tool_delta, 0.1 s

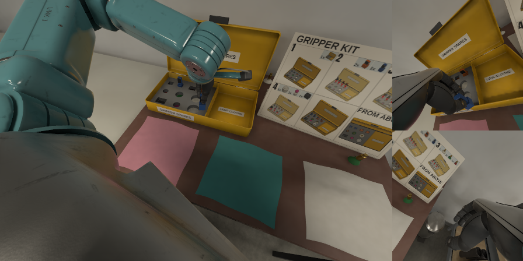R 646 294 47, 0 100 0, 58 0 82, 40, tips 15 19 124, 21 74 125, 4 74 125. L 23 328 367, 0 100 0, 9 0 -100, 10, tips 14 -33 124, 22 -57 126, 4 -59 125. Base. Head 43 54. Camera 477, 0 81 58, 100 0 0

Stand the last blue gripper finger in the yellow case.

R500500500500500500501t500500500i500501500m500499500 L479459494500500510490t503484495i499512496m500504498
